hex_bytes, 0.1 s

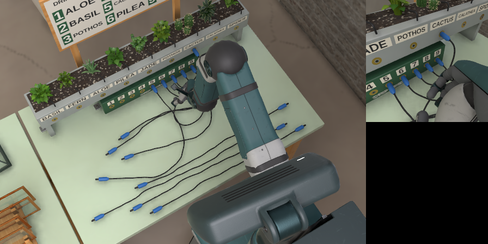R -34 1550 806, -60 80 1, 40 29 87, 14, tips 17 27 106, 17 67 107, 6 43 74. Base. Camera 1684, -1 91 42, 100 1 0

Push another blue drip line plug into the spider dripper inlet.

85A73191082A7B16C4DBE800800800800800800800800800800800800
